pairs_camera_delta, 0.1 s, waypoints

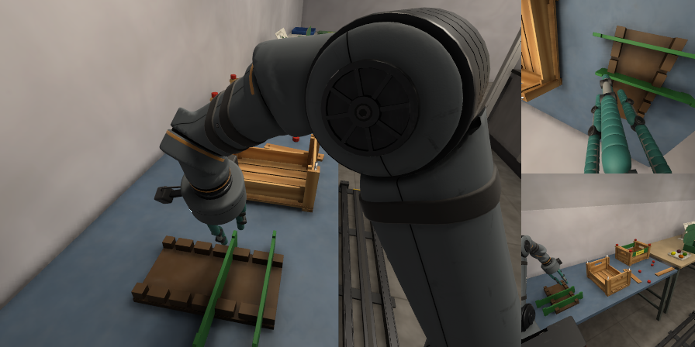R -71 118 596, 3 53 85, 69 60 -40, 40. Base. Camera 1361, 3 -82 -56

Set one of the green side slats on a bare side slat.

position x=+20 y=+9 z=-6 rotation rx=+3.2 ry=-3.6 rz=-8.0 | base forward=+0 left=+0 turn_left=+0.0
